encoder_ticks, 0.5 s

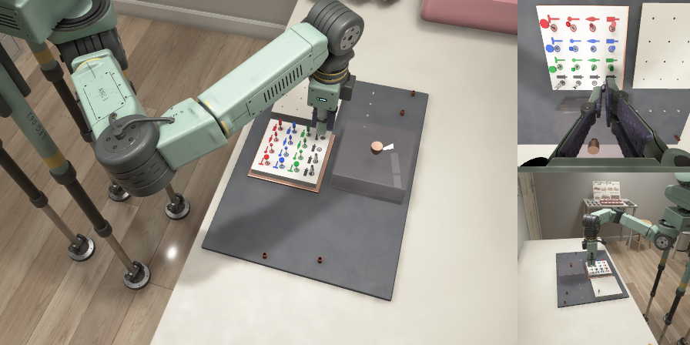R joints 46 101 -78 106 -75 99 -124, 686 65 872, -3 0 -100, -10 100 0, 4. Torso joints 563. Base. Camera 856 -524 1628, -27 48 -83, 92 40 -6
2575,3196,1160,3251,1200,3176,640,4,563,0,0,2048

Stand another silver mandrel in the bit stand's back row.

2589,3188,1150,3239,1184,3175,611,0,563,0,0,2048
